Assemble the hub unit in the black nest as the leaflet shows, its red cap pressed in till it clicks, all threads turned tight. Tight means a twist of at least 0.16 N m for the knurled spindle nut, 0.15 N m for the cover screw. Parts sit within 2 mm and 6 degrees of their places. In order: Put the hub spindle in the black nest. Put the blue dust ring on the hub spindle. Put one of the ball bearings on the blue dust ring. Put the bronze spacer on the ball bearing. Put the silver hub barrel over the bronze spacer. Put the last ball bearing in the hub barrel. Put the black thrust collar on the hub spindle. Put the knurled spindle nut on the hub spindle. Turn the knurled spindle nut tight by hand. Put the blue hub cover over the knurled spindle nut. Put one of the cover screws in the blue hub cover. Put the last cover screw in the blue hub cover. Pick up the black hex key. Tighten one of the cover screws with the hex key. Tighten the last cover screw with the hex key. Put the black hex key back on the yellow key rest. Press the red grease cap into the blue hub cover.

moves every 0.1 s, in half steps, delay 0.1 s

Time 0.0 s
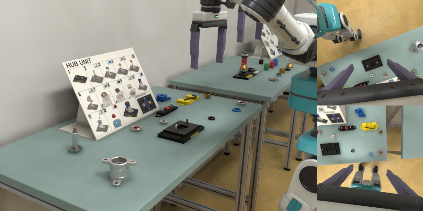C518 R591556637500600500570500571128e654501675 L538566557500600500430500429128e561511487

hold
B500500502
B500500508
B500500516
B500500524
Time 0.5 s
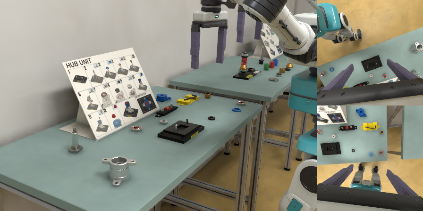C518 R590556635500600500568500573128e652501675 L539566554500600500432500427128e563511484

L500500498 B499500532
R500500498 B499500540
B499500546
B500500552
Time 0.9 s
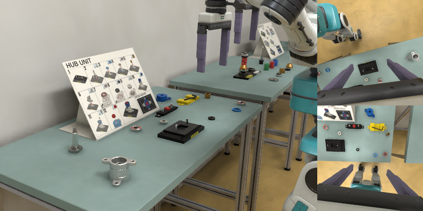C518 R583556626500600500559500581128e640501673 L542566540500600500441500419128e574512473

B499500559
L502500498 B499500564
R500500498 B499500568
B499500572
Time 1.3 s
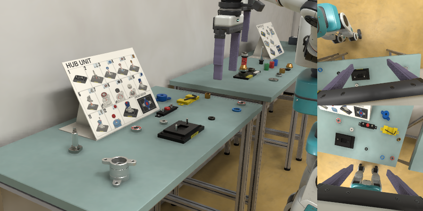C518 R574556610500600500543500590128e621501668 L551566517500600500457500409128e595512458

B499500576
B499500579
B499500581
B499500581
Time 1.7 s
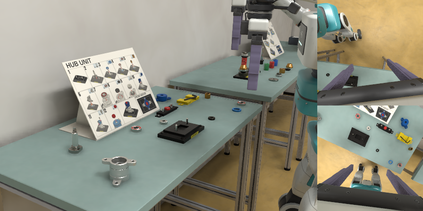C518 R568556588500600500520500598128e600501655 L568566493500600500481500402128e625512446

B499500581
L500500500 B499500580
B499500579
B499500577
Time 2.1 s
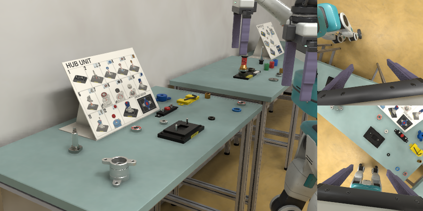C518 R567556565500600500495500600128e581501638 L590566473500600500505500400128e658512441

B499500574
B499500570
B499500566
B499499561
